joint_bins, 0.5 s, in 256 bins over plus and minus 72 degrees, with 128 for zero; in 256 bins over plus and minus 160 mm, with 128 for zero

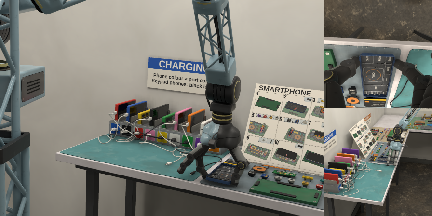R joints 86 61 32 101 127 -27 88, 402 -586 26, 12 -2 -99, 33 95 1, 74, tips 0 -52 176, 30 114 164, 0 45 177, -30 117 163. Torso joints 644. Camera -938 -542 495, 97 10 -20, 12 -99 5

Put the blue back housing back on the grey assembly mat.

128 128 128 128 128 128 128 130 128 123 128 128 128 128 128 137 130 128 128 129 128
